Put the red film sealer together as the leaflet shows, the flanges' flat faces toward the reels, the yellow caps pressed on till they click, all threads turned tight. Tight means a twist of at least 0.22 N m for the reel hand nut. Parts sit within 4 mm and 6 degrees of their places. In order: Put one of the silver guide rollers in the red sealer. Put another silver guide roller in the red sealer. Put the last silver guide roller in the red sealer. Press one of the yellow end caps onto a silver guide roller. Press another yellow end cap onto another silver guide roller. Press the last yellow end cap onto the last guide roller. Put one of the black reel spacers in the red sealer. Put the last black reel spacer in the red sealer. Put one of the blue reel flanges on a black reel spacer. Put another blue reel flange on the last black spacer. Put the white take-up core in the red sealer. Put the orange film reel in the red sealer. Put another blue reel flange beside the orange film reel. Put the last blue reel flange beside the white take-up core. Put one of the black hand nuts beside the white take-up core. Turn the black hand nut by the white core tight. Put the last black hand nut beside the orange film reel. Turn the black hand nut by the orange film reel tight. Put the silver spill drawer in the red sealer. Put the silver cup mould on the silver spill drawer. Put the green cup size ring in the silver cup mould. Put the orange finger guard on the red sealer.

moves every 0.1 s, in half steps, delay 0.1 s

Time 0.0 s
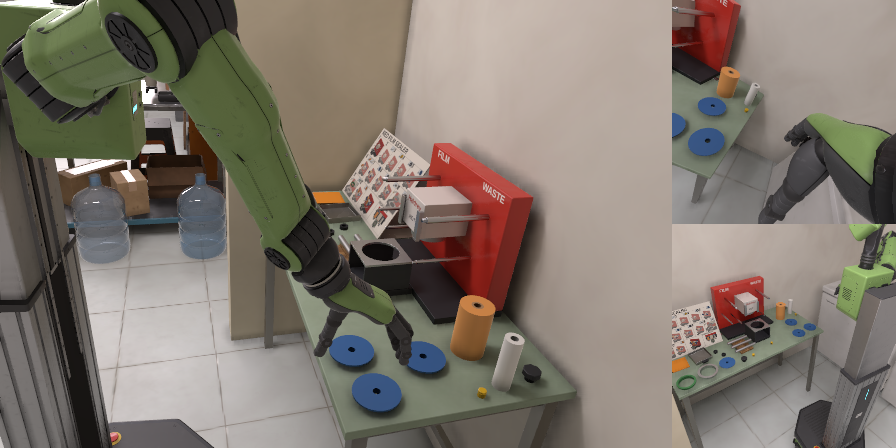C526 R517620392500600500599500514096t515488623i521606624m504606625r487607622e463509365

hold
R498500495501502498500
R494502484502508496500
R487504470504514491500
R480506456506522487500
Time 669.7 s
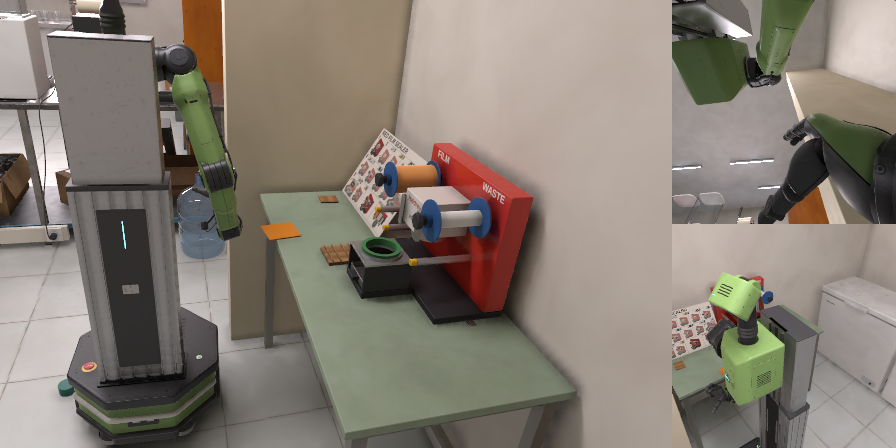C526 R394661653425476562532405502096t515488623i524606624m507606625r490540566e422635592

B501500489
B501500480
B500500472
B500500465
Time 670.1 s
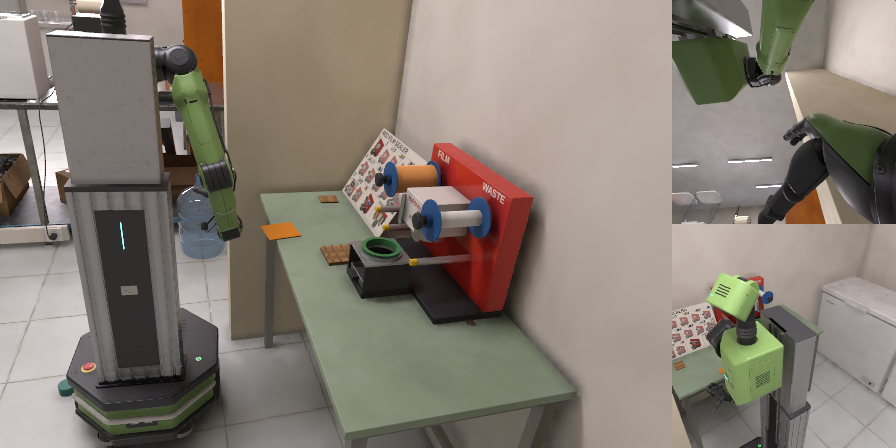C526 R396661652428476565532405501096t515488623i524606624m507606625r490540566e421635589

B500500458
R500500500 B500500452
B500500446
B500500440
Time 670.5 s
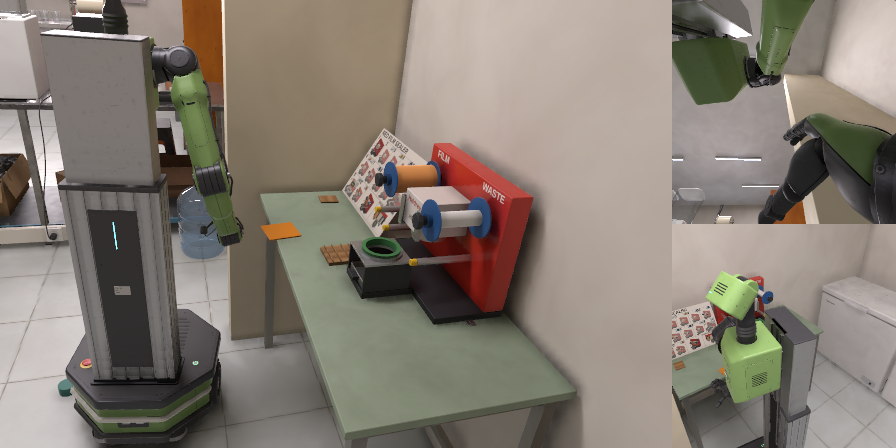C526 R402661646437476574532405497096t515488623i524606624m507606625r490540566e419635579

B500500435
B500500430
B500500426
B500500423
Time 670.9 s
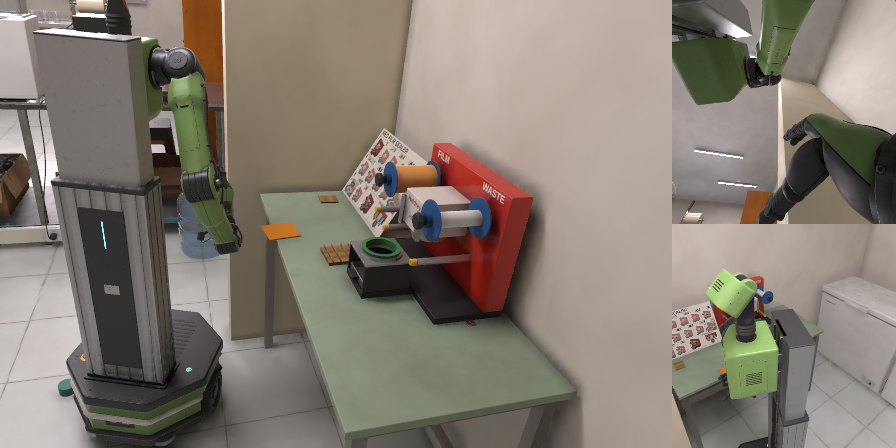C526 R409661635453476585531405490096t515488623i524606624m507606625r490540566e412635565

B500500420
B500500419
B500500417
B500500417
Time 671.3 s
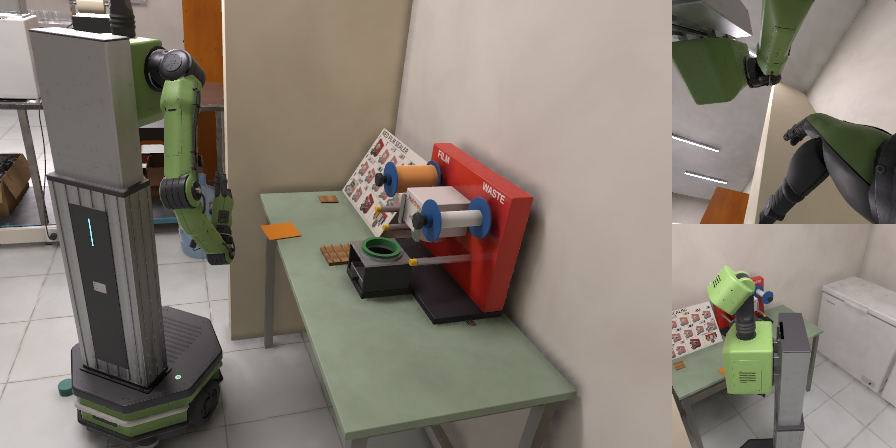C526 R415661620475476594528405483096t515488623i524606624m507606625r490540566e401635552

B500500417
B500500417
B500500420
B500500422
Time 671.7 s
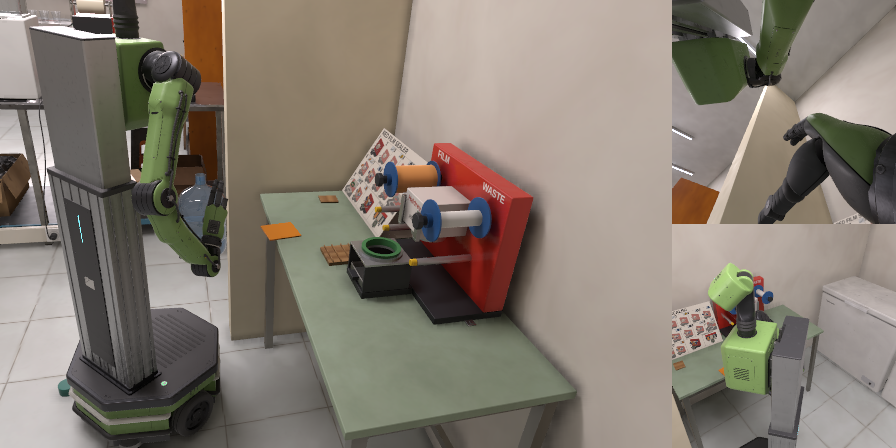C526 R417661604500476597523405477096t515488623i524606624m507606625r490540566e386635541

B500500426
B500500429
B500500434
B500500439
